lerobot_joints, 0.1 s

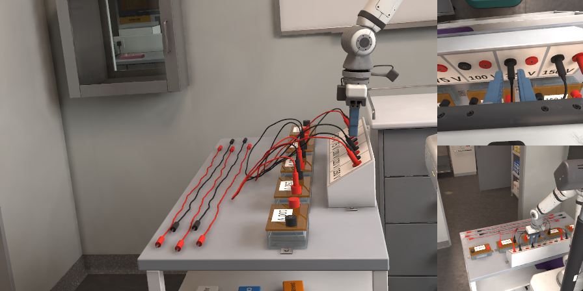R joints -19 1 141 -2 33 18, 363 99 147, 9 1 -100, -4 100 0, 22. Torso joints 518. Camera 351 1624 516, 22 -94 -25, -97 -21 -9
{"j1.pos": -19.0, "j2.pos": 0.6, "j3.pos": 141.5, "j4.pos": -2.2, "j5.pos": 33.0, "j6.pos": 18.3, "grip.pos": 20, "t1.pos": 518.3}

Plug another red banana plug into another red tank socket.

{"j1.pos": -16.0, "j2.pos": -2.6, "j3.pos": 135.9, "j4.pos": -0.6, "j5.pos": 44.3, "j6.pos": 11.0, "grip.pos": 20, "t1.pos": 518.3}
